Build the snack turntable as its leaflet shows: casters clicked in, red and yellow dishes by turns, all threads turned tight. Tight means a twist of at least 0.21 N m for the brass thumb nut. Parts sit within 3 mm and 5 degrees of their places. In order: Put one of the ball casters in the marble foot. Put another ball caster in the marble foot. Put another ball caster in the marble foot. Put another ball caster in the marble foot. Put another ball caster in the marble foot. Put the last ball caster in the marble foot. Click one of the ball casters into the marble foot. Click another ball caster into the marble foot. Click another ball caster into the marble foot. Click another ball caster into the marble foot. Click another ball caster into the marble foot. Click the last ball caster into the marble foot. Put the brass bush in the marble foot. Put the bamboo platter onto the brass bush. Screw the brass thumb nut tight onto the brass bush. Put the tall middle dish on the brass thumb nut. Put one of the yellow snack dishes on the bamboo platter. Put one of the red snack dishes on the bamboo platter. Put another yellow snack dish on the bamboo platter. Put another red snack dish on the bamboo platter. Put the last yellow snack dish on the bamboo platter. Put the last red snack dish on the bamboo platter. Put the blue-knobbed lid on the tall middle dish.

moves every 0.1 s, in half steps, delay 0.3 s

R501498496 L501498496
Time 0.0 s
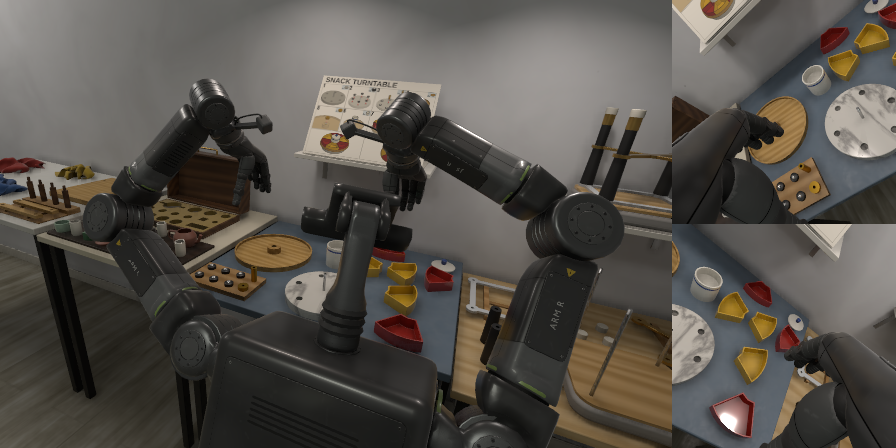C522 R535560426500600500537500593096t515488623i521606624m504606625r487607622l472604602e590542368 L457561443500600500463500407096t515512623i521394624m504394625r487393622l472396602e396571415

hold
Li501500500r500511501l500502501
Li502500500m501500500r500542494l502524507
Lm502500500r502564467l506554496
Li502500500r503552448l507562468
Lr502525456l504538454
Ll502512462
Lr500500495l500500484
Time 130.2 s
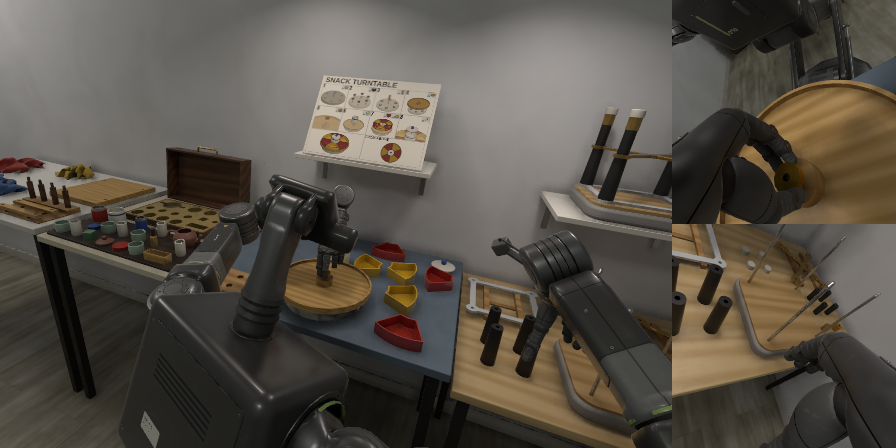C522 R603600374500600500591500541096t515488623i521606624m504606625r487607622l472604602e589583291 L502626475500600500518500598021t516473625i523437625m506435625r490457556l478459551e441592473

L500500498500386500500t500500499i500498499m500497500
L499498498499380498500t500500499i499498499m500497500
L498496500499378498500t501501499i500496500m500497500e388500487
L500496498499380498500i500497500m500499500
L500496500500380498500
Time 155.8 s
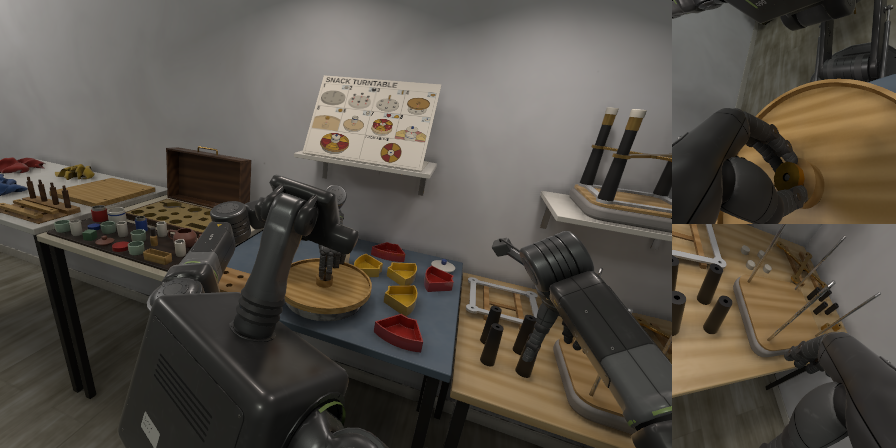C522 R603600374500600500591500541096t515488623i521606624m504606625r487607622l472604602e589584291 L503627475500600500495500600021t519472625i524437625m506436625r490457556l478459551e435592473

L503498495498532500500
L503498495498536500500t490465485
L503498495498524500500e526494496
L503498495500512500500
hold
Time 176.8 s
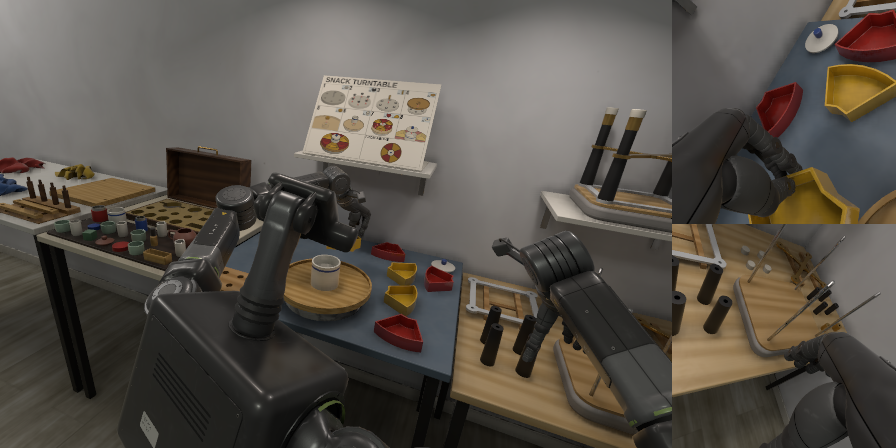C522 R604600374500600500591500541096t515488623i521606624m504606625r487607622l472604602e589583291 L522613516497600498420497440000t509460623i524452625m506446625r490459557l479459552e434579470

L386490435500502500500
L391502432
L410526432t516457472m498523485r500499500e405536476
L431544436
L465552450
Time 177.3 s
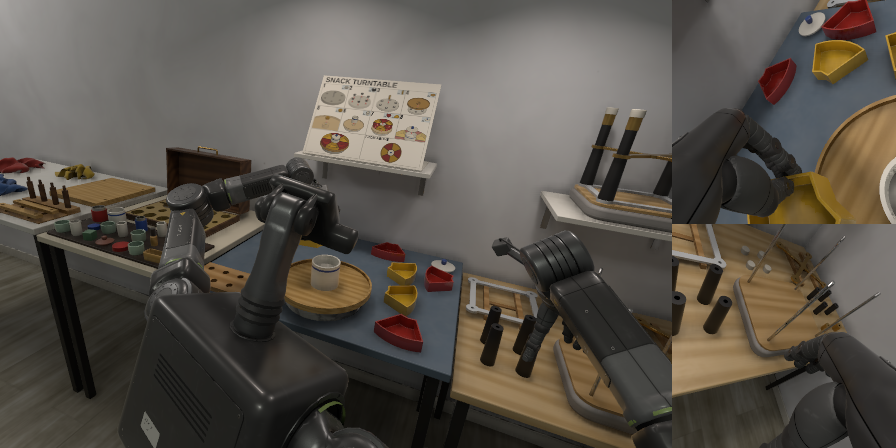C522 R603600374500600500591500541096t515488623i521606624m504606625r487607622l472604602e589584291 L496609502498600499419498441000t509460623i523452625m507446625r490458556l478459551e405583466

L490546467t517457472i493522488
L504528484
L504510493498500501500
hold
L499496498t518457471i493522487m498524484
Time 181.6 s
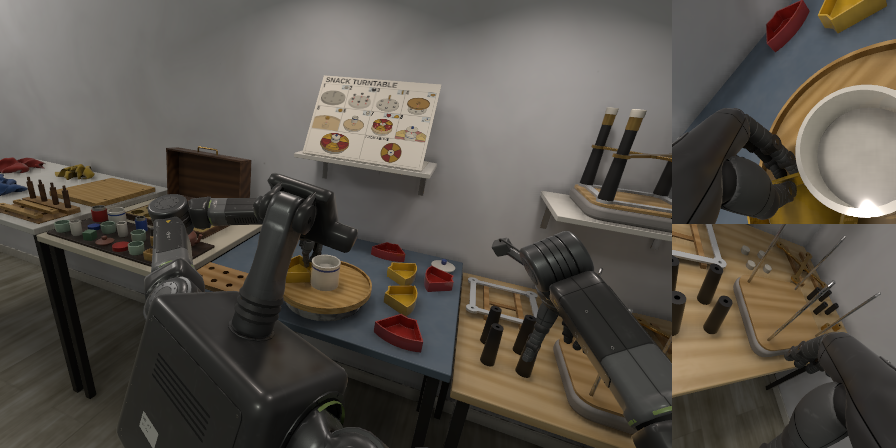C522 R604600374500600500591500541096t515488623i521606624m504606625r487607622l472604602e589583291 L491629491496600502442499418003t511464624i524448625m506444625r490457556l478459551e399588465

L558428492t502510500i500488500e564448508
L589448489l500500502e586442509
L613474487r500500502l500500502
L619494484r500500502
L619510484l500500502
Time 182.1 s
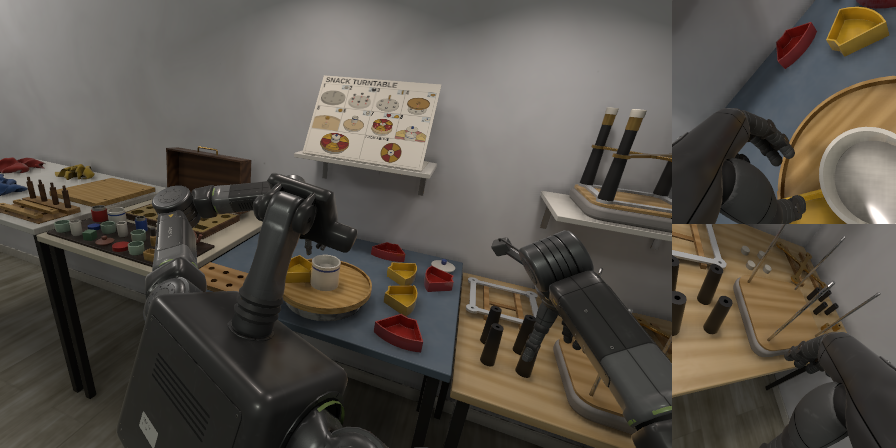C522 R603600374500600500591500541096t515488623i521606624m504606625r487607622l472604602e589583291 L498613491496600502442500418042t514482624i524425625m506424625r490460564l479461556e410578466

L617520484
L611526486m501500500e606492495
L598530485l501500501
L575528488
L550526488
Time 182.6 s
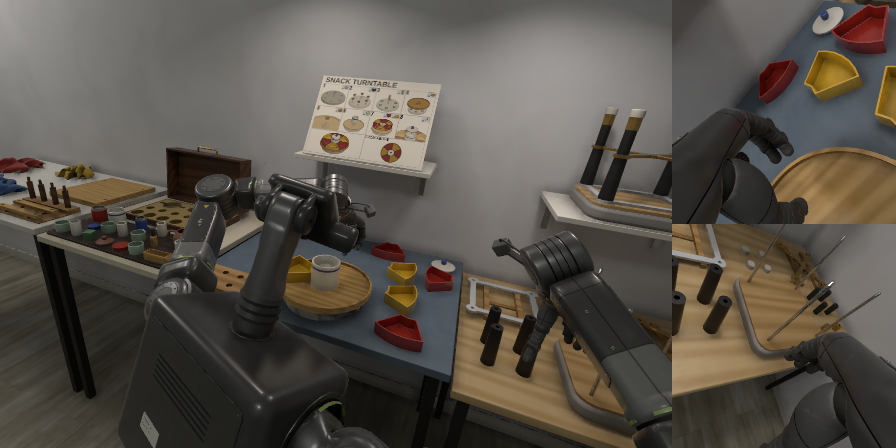C522 R604600374500600500591500541096t515488623i521606624m504606625r487607622l472604602e589583291 L526614487496600502442499418044t515483624i524424625m506423625r490460566l478461559e437573467

L524514494
L507504496
hold
hold
hold
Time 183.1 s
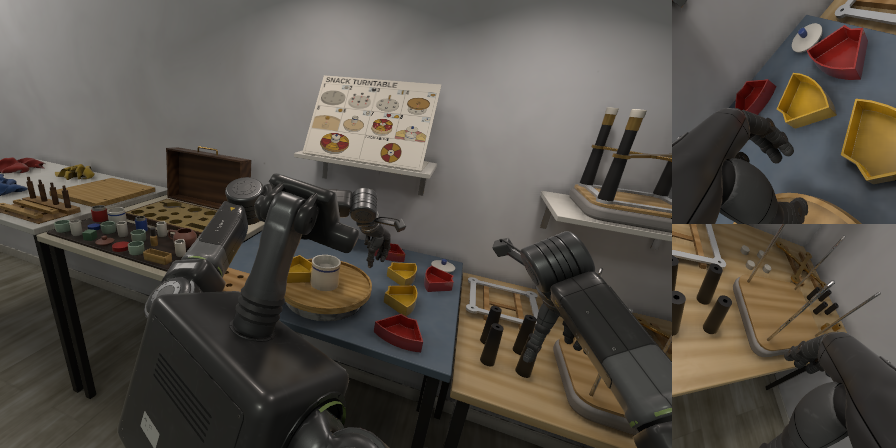C522 R604600373500600500591500541096t515488623i521606624m504606625r487607622l472604602e589583291 L541620485496600502442499418044t515483624i524424625m507423625r490460566l479461560e448574466

hold
hold
L498498501
hold
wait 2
B501500500
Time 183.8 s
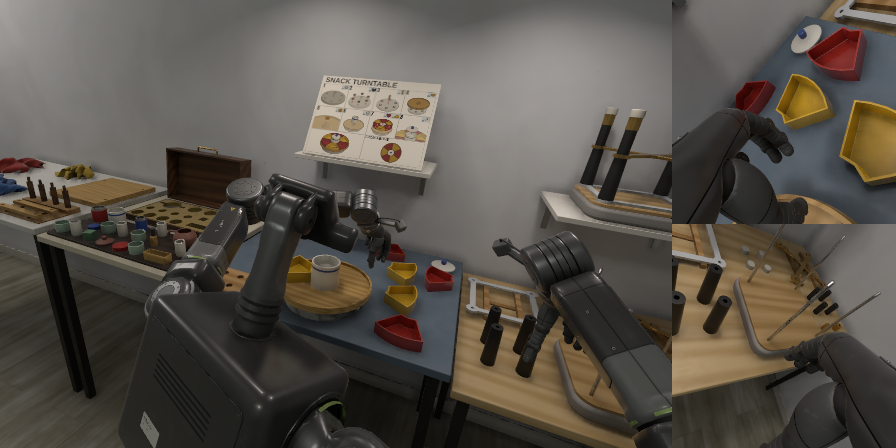C522 R604600373500600500591500541096t515488623i521606624m504606625r487607622l472604602e589583291 L541620485496600502442500418044t515483624i524424625m507423625r490460566l479461560e448574466

B507503500
B519507500
L499502504 B533513500
B545517500
B551520500
B552520500
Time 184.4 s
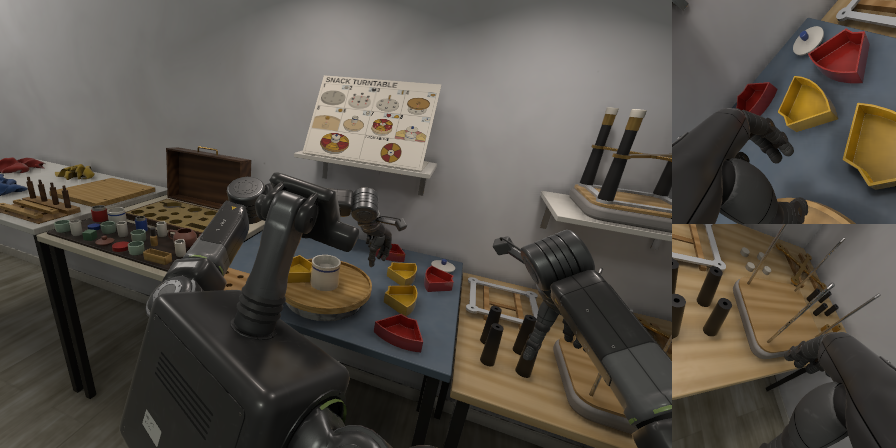C522 R605599377500600501591499541096t515488623i521606624m504606625r487607622l472604602e592583298 L542619489497600503442500418044t515483624i524424625m507423625r490460566l479461560e451574473

B547518500
B539515500
B527510500
B513505500
hold
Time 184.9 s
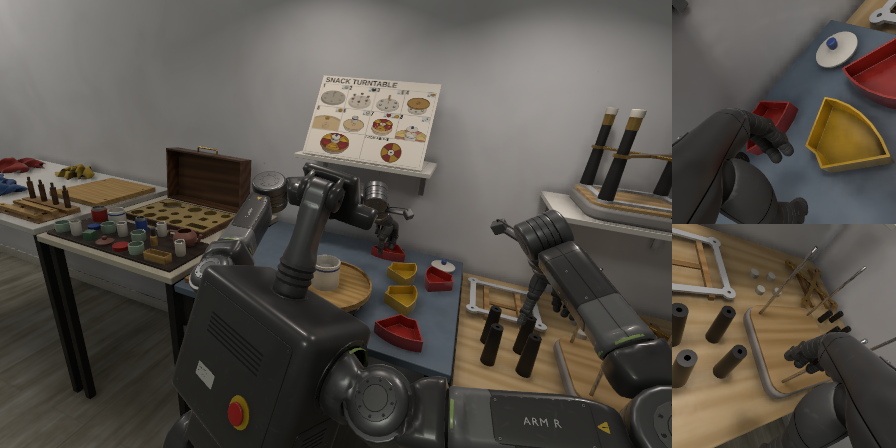C522 R616600404500600500591500541096t515488623i521606624m504606625r487607622l472604602e601583322 L553620515496600502442499418044t515483624i524424625m507423625r490460566l479461560e460574497

hold
hold
hold
hold
hold
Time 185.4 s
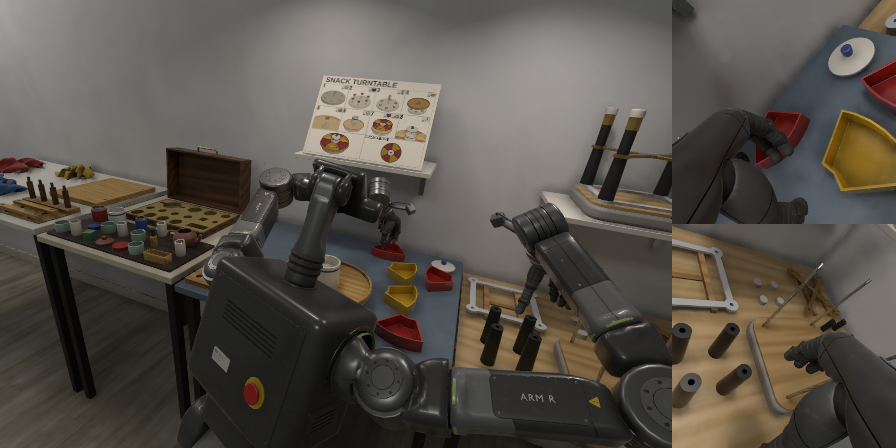C522 R617599407501600501591499541096t515488623i521606624m504606625r487607622l472604602e603583325 L554619519497600502442500418044t515483624i524424625m507423625r490460566l479461560e462573500

hold
hold
hold
hold
L519492497500502500500
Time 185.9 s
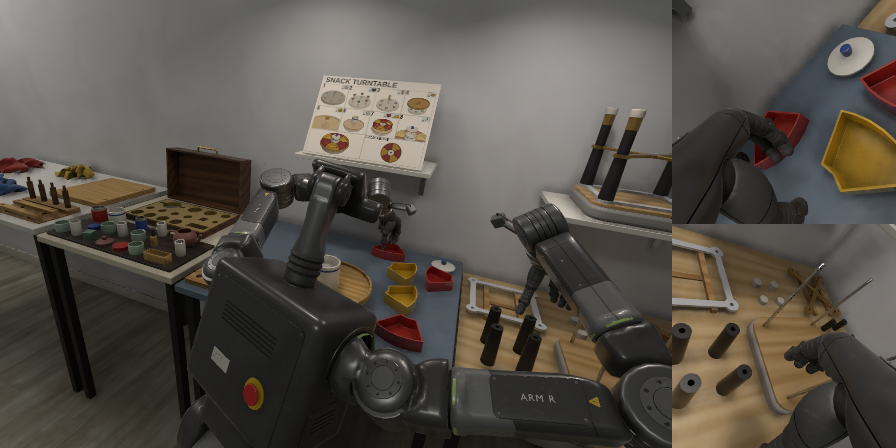C522 R618600408500600500591500541096t515488623i521606624m504606625r487607622l472604602e603583325 L555620520496600502442500418044t515483624i524424625m507423625r490460566l479461560e462574500

L543486494498504500500
L577488488498508500500
L598500487498510500500
L615510483499512498500
L617518484497512497500e614530454
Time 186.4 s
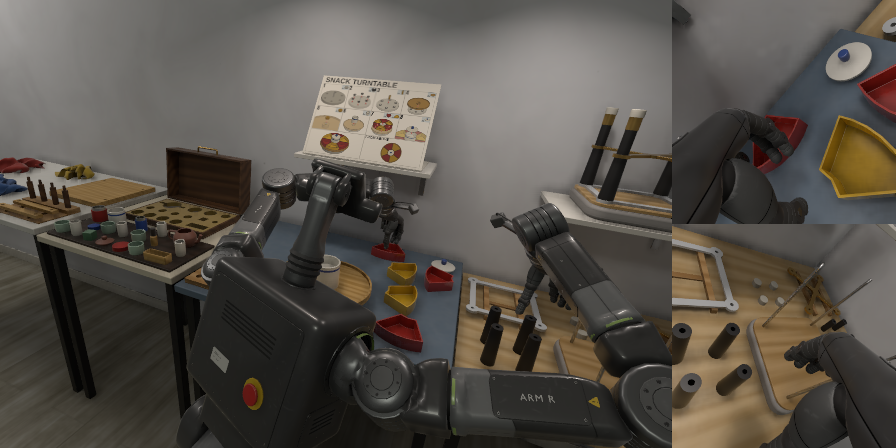C522 R617600408500600500591500541096t515488623i521606624m504606625r487607622l472604602e603583325 L560619519496600501441499419044t515483624i524424625m507423625r490460566l479461560e469574499

L617524484497510497500e618534441
L613530485497510497500
L600536488499510498500
L585538490499510498500
L562540493
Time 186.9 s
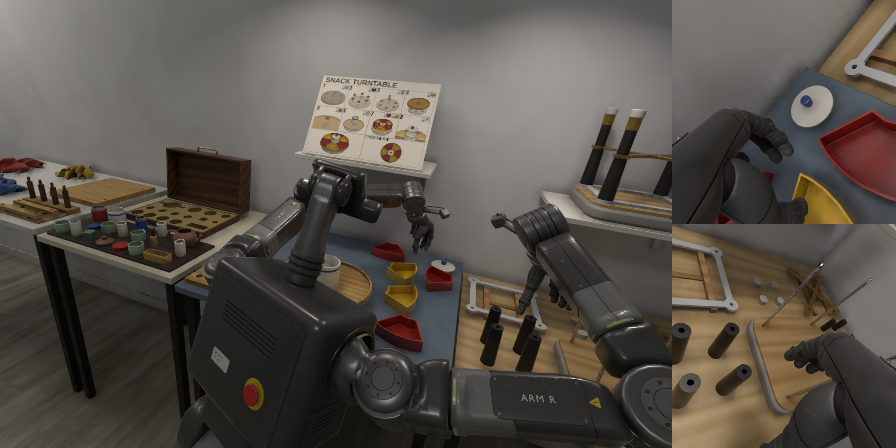C522 R618600408500600500591500541096t515488623i521606624m504606625r487607622l472604602e603583325 L587622515497600499434497425044t515483624i524424625m507423625r490460566l479461560e496581487

L538542495500506498500
L517534498
hold
hold
L494498499
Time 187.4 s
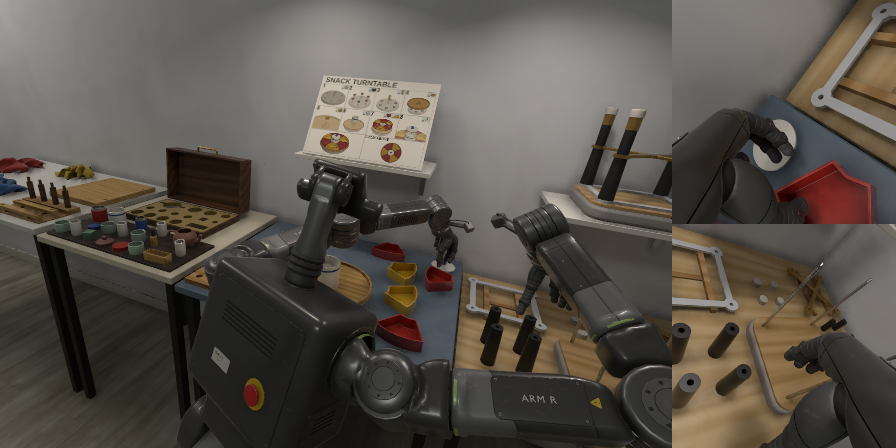C522 R618600408500600500591500541096t515488623i521606624m504606625r487607622l472604602e603583325 L604632513497600497429496430044t515483624i524424625m507423625r490460566l479461560e513592472

L494498499
hold
L492494498
R500498498 L484478500
R503500497 L469456507
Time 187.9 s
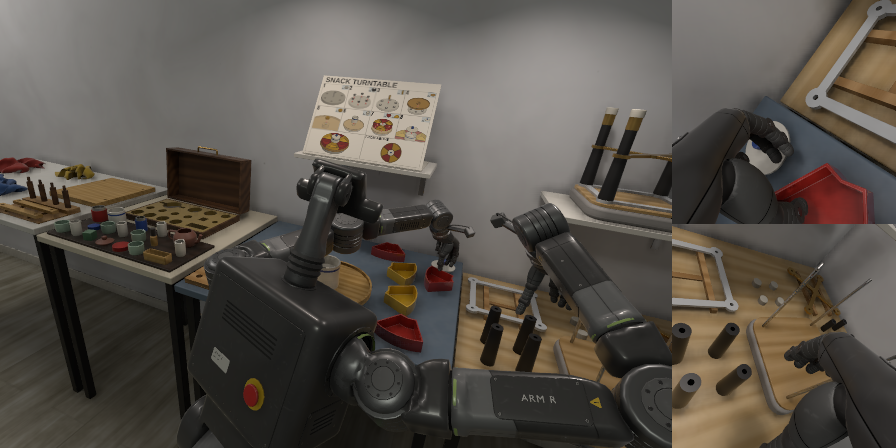C522 R618600408500600500591500541096t515488623i521606624m504606625r487607622l472604602e603583325 L605634513497600498429497430044t515483624i524424625m507423625r490460566l479461560e513592472

L448432512
L430420516498500500500
L421418518
L423426518
L437448513
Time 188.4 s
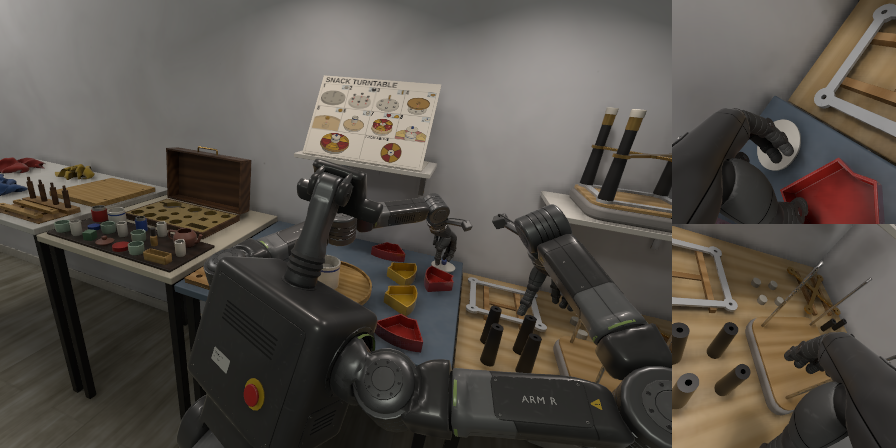C522 R618600408500600500591500541096t515488623i521606624m504606625r487607622l472604602e603583325 L599626515498600498429497430044t515483624i524424625m507423625r490460566l479461560e503585482

L452468511
L472488505
hold
hold
hold
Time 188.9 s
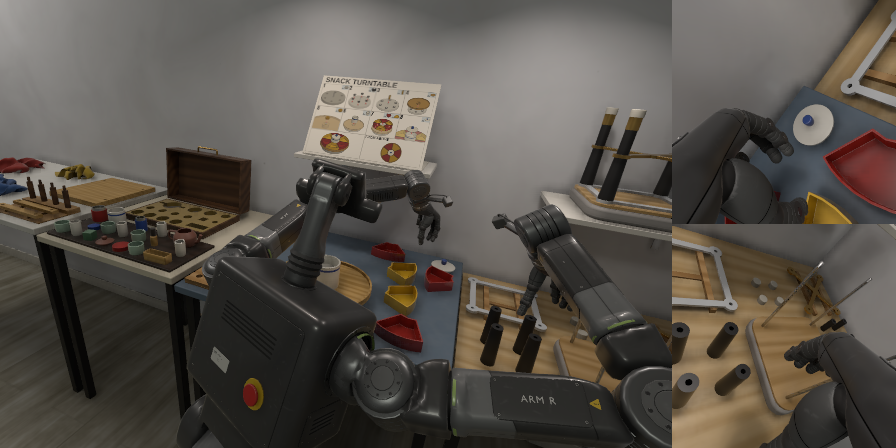C522 R618600408500600500591500541096t515488623i521606624m504606625r487607622l472604602e603584325 L584613518498600497429497430044t515483624i524424625m507423625r490460566l479461560e490579490

R498496500 B498499495
B494498481
B488497462
B484496449
B482495445
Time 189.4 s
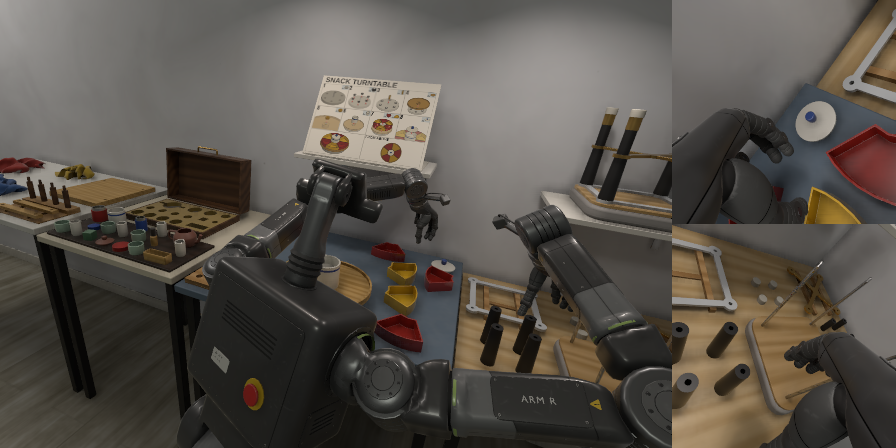C522 R619600406500600500592500540096t515488623i521606624m504606625r487607622l472604602e601584321 L585613518498600497428496430044t515483624i524424625m507423625r490460566l479461560e492579489

B484495451
B489496466
hold
hold
hold
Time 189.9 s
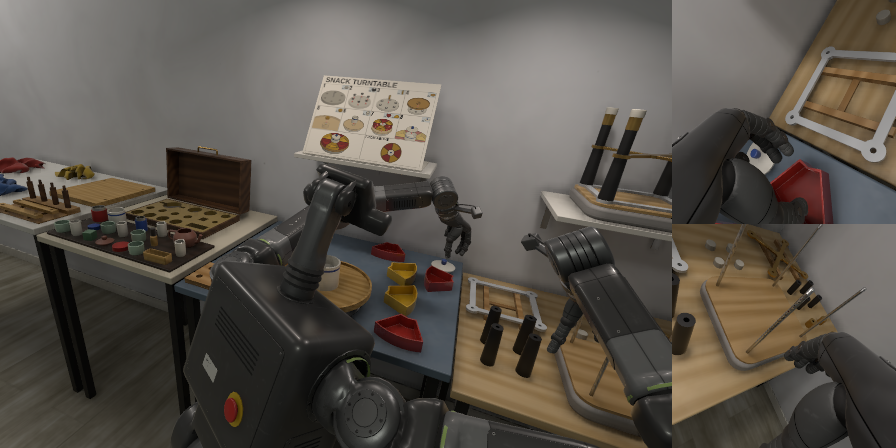C522 R619600372500600501597500524096t515488623i521606624m504606625r487607622l472604602e588584293 L604612487497600498417496444044t515483624i524424625m507423625r490460566l479461560e508579476

hold
hold
hold
hold
hold
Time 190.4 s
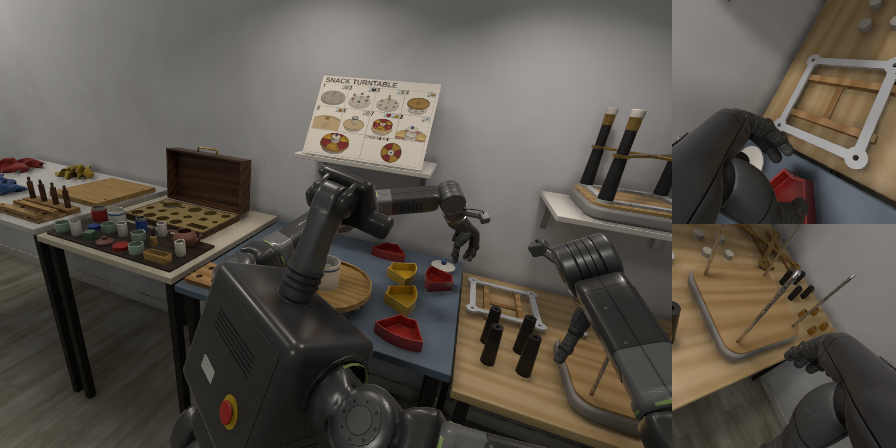C522 R619600371500600500597500523096t515488623i521606624m504606625r487607622l472604602e588584293 L606613487497600498417496444044t515483624i524424625m507423625r490460566l479461560e508578476

hold
hold
L496496499
hold
L497500512500498500500
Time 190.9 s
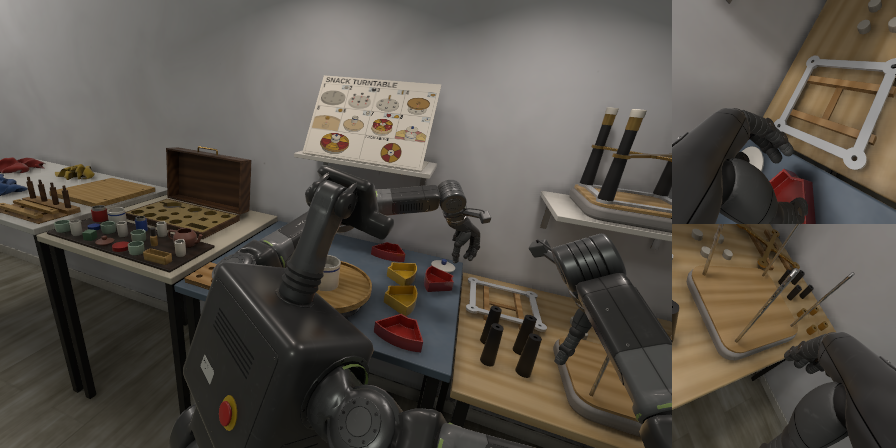C522 R619600371500600500597500523096t515488623i521606624m504606625r487607622l472604602e588584292 L606613486497600498417496444044t515483624i524424625m507423625r490460566l479461560e508579476

L498506526500496500500
L497520547500494500500
L495534563500492500500
L496550575500488500500
L497562580500488500500
L496564573500488498500
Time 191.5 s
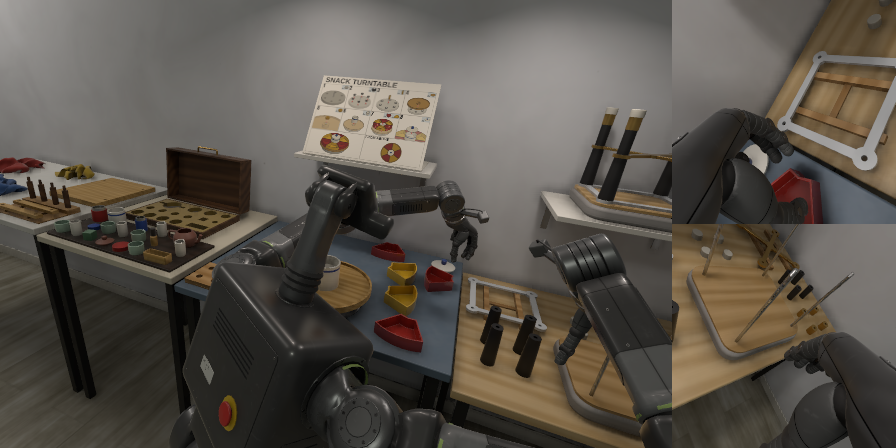C522 R619600371500600500597500523096t515488623i521606624m504606625r487607622l472604602e587584292 L606616494497600497419496442044t515483624i524424625m507423625r490460566l479461560e509581477

L496560567500490498500
L495550552502490499500
L496540534
L496524516500496500500
L497510505500498500500
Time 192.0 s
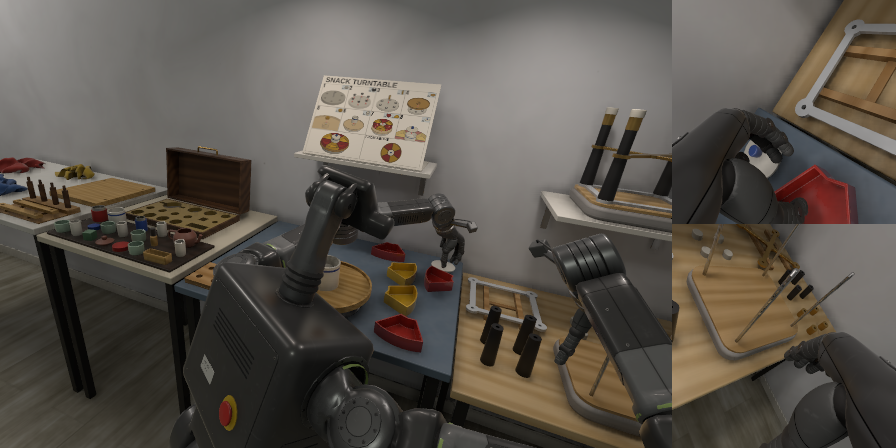C522 R619600371500600500597500523096t515488623i521606624m504606625r487607622l472604602e587584292 L605631510497600497425496434044t515483624i524424625m507423625r490460566l479461560e511590478

hold
L497498497
hold
hold
hold
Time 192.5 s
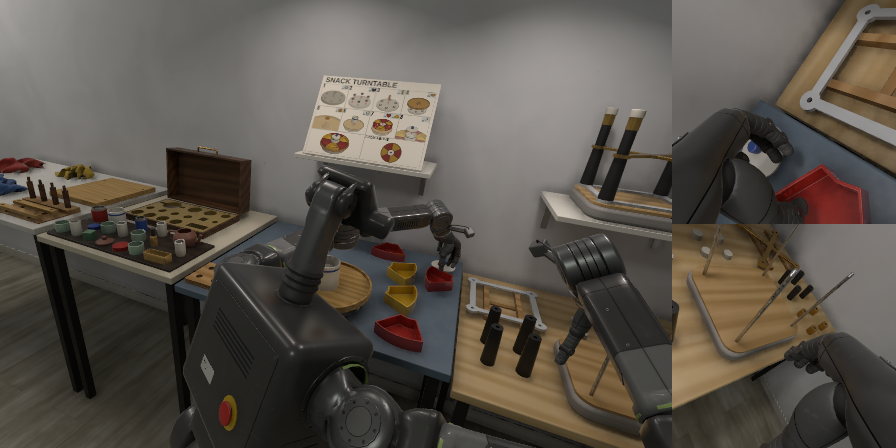C522 R619600371500600500597500523096t515488623i521606624m504606625r487607622l472604602e587584292 L606634512497600497426496433044t515483624i524424625m507423625r490460566l479461560e512592478

hold
hold
L494496499
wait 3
L498516501t500499500i500501500m500501500
L498532501t500495500i500505500m500505500
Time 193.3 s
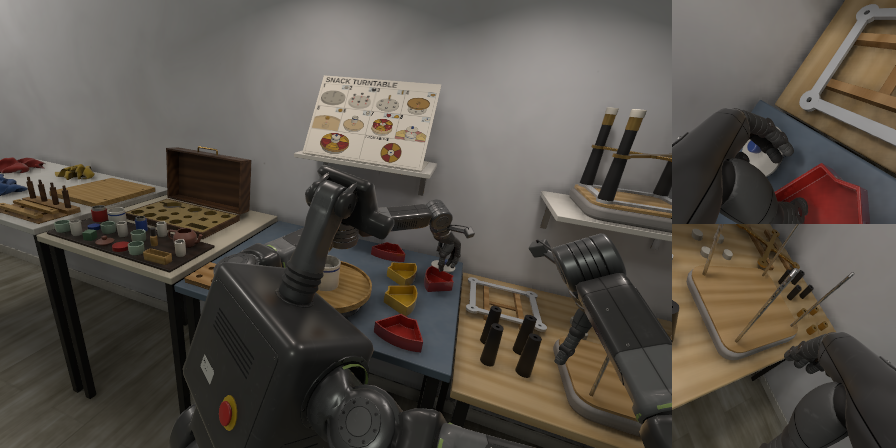C522 R619600371500600500597500523096t515488623i521606624m504606625r487607622l472604602e587584292 L605634512497600497426496433044t515483624i524424625m507423625r490460566l479461560e511592478

L496542501
L496536501t500496500i500505500m500505500e500514502
L496522499t500497500i500505500m500505500
L496508499t500497500i500505500m500505500
Lt500497500i500505500m500505500
Lt500496500i500505500m500505500
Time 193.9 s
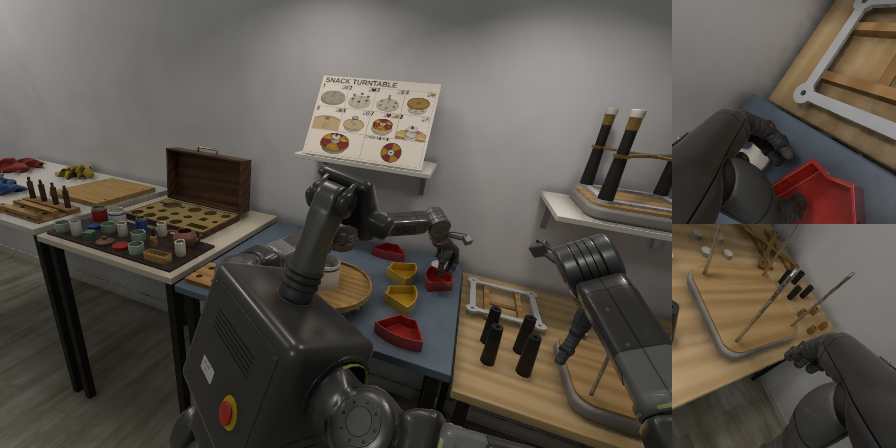C522 R619600371500600500597500523096t515488623i521606624m504606625r487607622l472604602e587583292 L605641513497600497426496433034t515478624i524430625m507429625r490460566l479461560e511595479

Lt500496500i500505500m500505500
Lt500496500i500505500m500505500
Lt500496500i500505500m500505500
Lt500496500i500505500m500505500
Lt500496500i500505500m500505500
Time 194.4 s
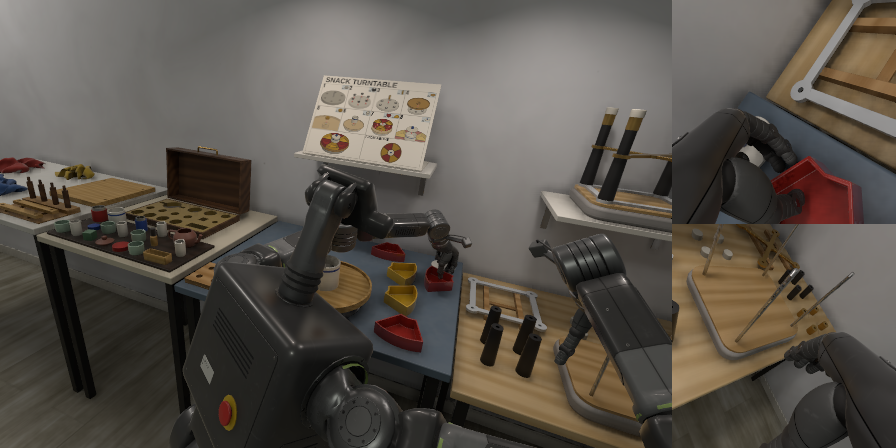C522 R619600371500600500597500523096t515488623i521606624m504606625r487607622l472604602e587583292 L605642512497600497426496433021t515473624i524437625m507437625r490460566l479461560e511595479

Lt500496500i500505500m500505500
Lt499496500i500505500m500505500
Lt499496500i500506500m500505500
Lt500495500m500505500
Lt500495500
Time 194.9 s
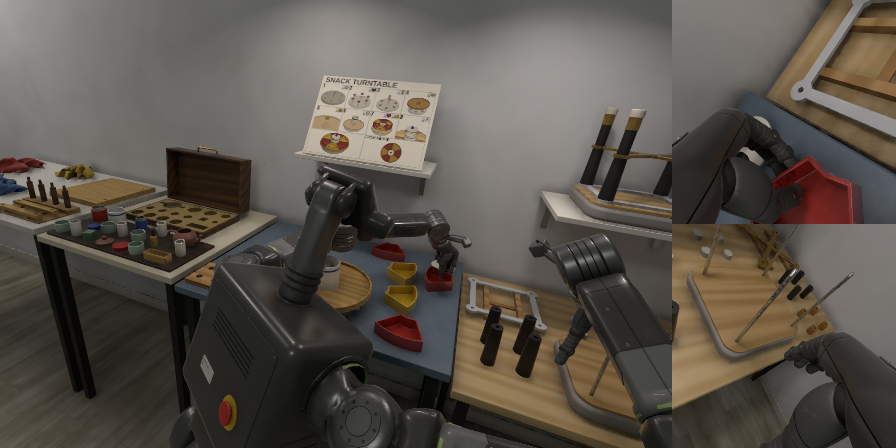C522 R619600371500600500597500523096t515488623i521606624m504606625r487607622l472604602e587583292 L605642512497600497426496433008t516467624i524445626m507444625r490460566l479461560e511595479

Lt501492498i498506498m499504498
L496496499t503475489i496514494m498512493r500500498l500500498
L496480501500504500500t506460477i493521489m498519487r500500497
L489460501500508500500t507457472i493523487m498521485l501500497
L469436501500516500500t507456472i492523487m499522485r500500497l501499497
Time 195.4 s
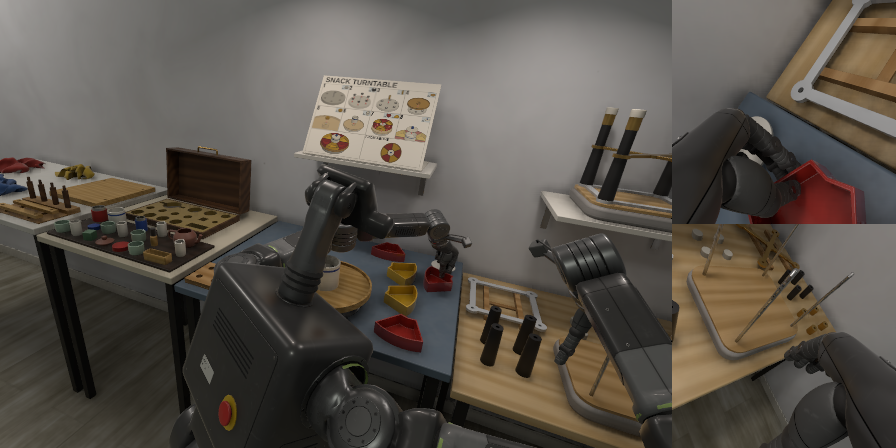C522 R619600371500600500597500523096t515488623i521606624m504606625r487607622l472604602e587583292 L605642512497600497426496433000t515464625i524449626m506449626r490460566l479461560e511595479

L443428498500526500500t507457473r500500497
L415432495500532500500m498521486l500500498
L397444493498536500500r500500497l500500498e388476569
L387456489498538500500e381484563
L384464488498538500500r500499497l500499498
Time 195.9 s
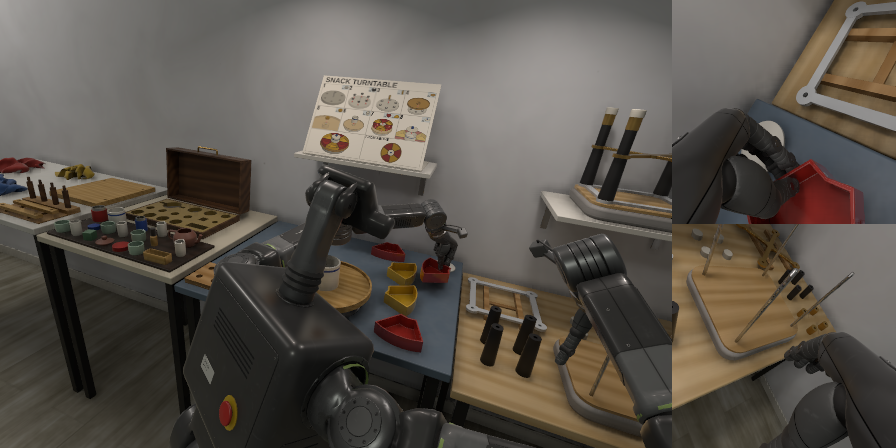C522 R619600371500600500597500523096t515488623i521606624m504606625r487607622l472604602e587583292 L599631512497600498418497443000t515462624i524450625m506450625r490460562l479460555e499589488

L382468485500538502500
L380472485500538502500
L381478483498540501500m498521486r500499498l500499498
L381482483498538501500e392516519
L379484480498538501500e396516511
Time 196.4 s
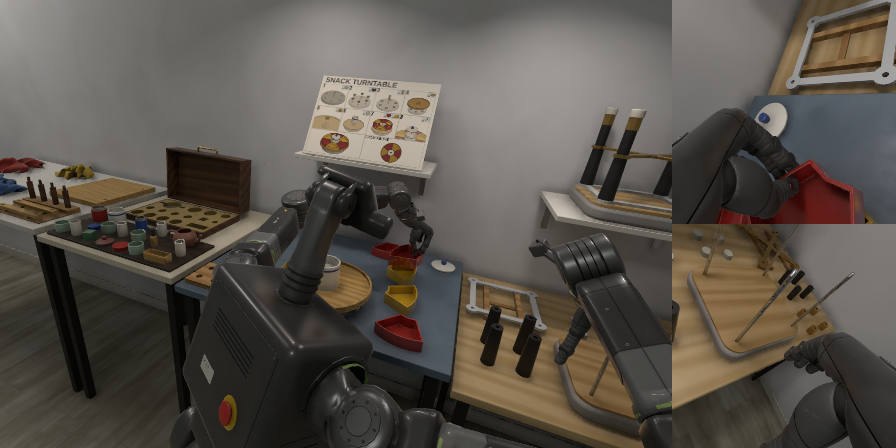C522 R619600371500600500597500523096t515488623i521606624m504606625r487607622l472604602e587584292 L573622510497600500405497469000t515462624i524450625m506450625r490459558l479459553e471588500

L382486479500538502500r499499499e400514504
L382486479500538502500
L380492478500538502500
L380494476498540501500
L383498475498540501500
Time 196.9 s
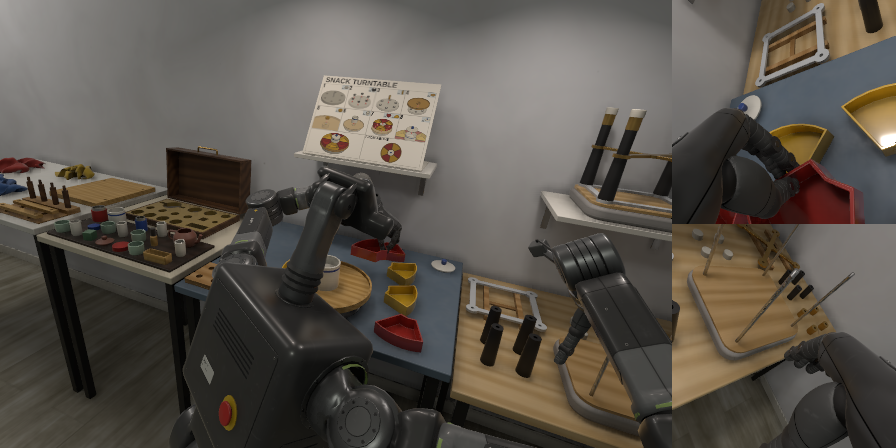C522 R619600371500600500597500523096t515488623i521606624m504606625r487607622l472604602e587583292 L545618506497600501400497500000t515462624i524450625m506450625r490458556l478459551e446592502

L391500473498536501500
L402504472500532502500
L425506471500526502500
L449508475500520502500
L473504483
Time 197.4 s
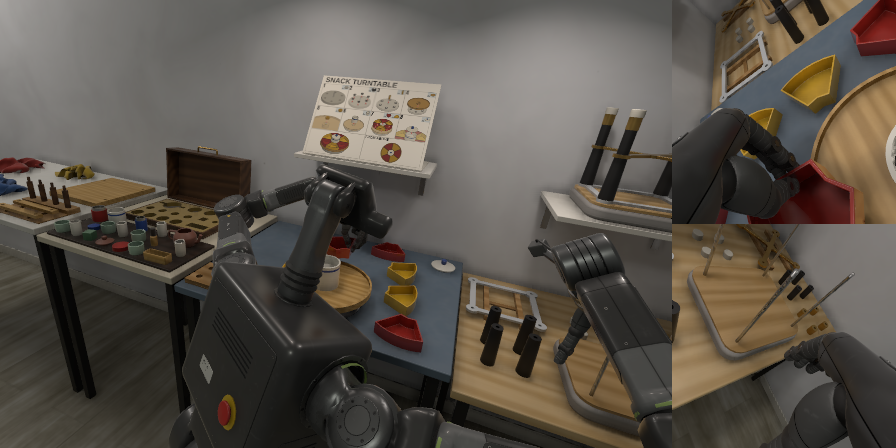C522 R618600371500600500597500523096t515488623i521606624m504606625r487607622l472604602e587584292 L519618500497600501404497529000t515462624i524450625m506450625r490458556l478459551e425598499

hold
hold
hold
hold
hold
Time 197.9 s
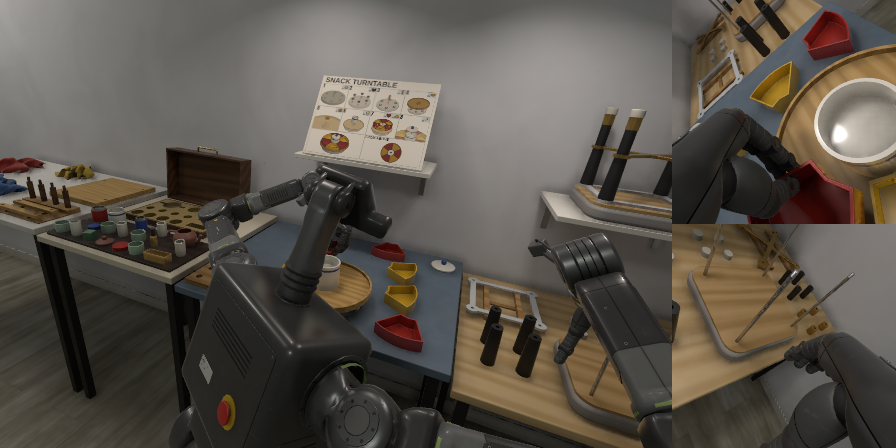C522 R619600371500600500597500523096t515488623i521606624m504606625r487607622l472604602e588584293 L510619496497600502408496540000t515462624i524450625m506450625r490458556l478459551e420600497

L500498498
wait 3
L503508488
L507518479500498500500
L508526477
L504524484
L500522492
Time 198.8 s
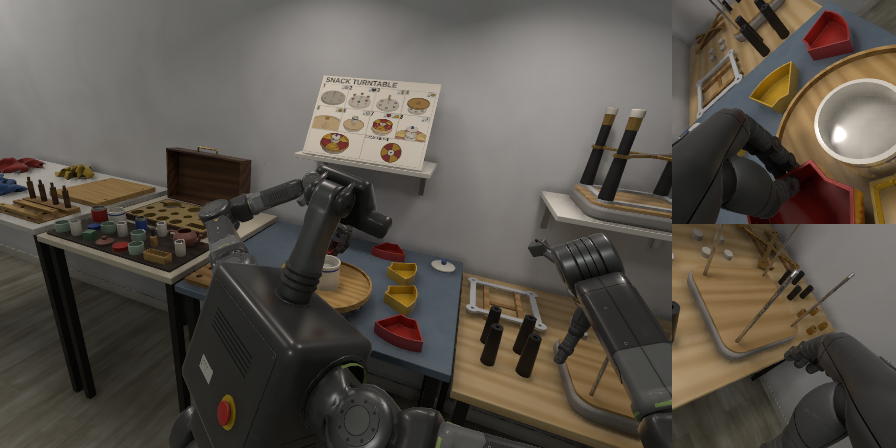C522 R618600371500600500597500523096t515488623i521606624m504606625r487607622l472604602e588584292 L510621495497600501408496540000t515462624i524450625m506450625r490458556l478459551e420600497

L499520498
L498518500
L498516500
L498514500
L500510502t506457473
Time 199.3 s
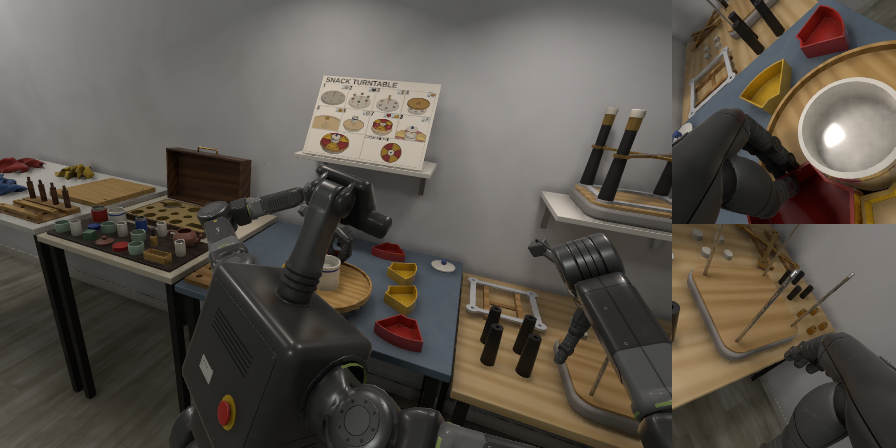C522 R619600371500600500597500523096t515488623i521606624m504606625r487607622l472604602e588584292 L511627493497600501408496539000t515462624i524450625m506450625r490458556l478459551e419602496

hold
L500500500
L499498498
hold
hold
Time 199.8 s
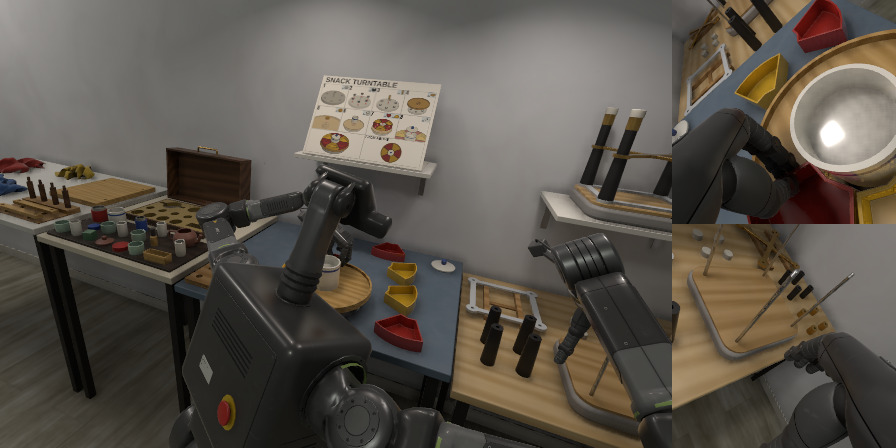C522 R619600371500600500597500523096t515488623i521606624m504606625r487607622l472604602e588584292 L511630493497600501408497539000t514462624i524450625m506450625r490458556l478459551e418602496

L499498498t502476490i497512495m499511494
L498500500t501500500i500501500m500501500
Lt500501500i499499500m500499500
Lt499501500i499498500m499499500
Lt499501499i500498499m500498499
L500496498t500501499i501493501m500497500
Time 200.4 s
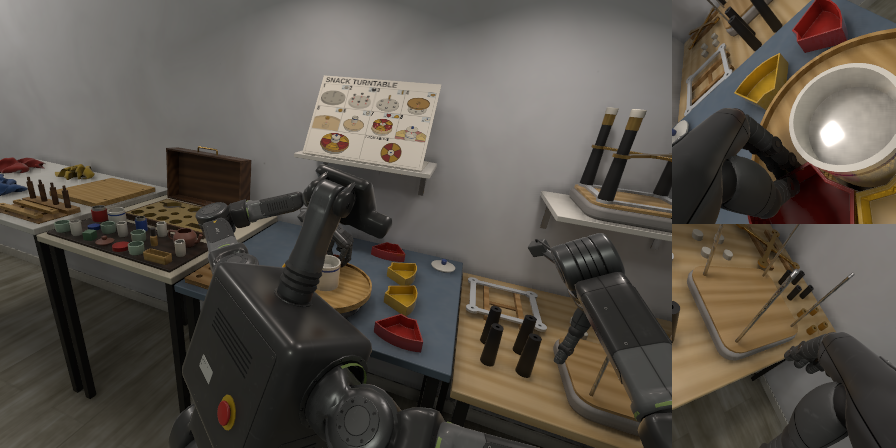C522 R618600371500600500597500523096t515488623i521606624m504606625r487607622l472604602e588583292 L511630493497600501408497539000t515464624i525449626m507449625r490458556l478459551e418602496

L499478498t501506499i501486500m500490500r500500503l500500502
L500454498t501513500i500477498m500485501r500501504l500501503
L508442500t501517500i500478497m500482500r500502507l501502506
L520446503i500484499m500485500e533480514
L548468508500502500500t500506500i500493501r500500504l500500503e553474519
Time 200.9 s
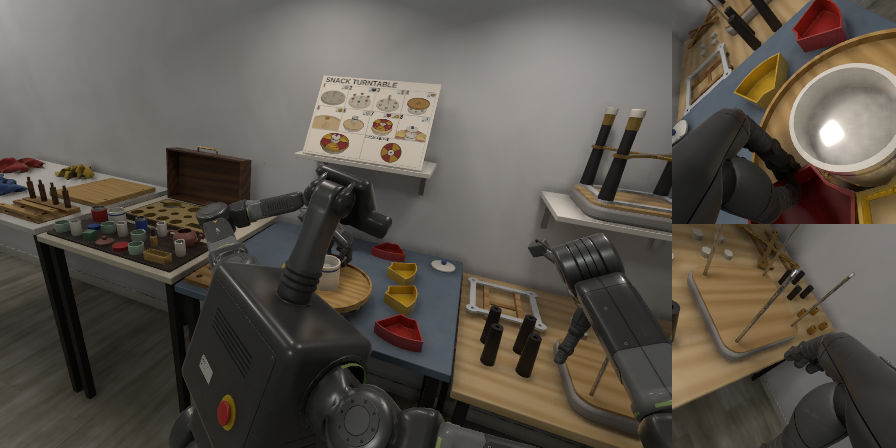C522 R619600371500600500597500523096t515488623i521606624m504606625r487607622l472604602e588584293 L511628493496600501408496539011t515469624i524443627m506442625r490458557l478459552e419602496

L575486514r500500502l500500502
L600504521500504500500r500500502l500500502
L610510523500504500500m500499500l501501502
L616514523500504500500r500500502
L616516523e613486509
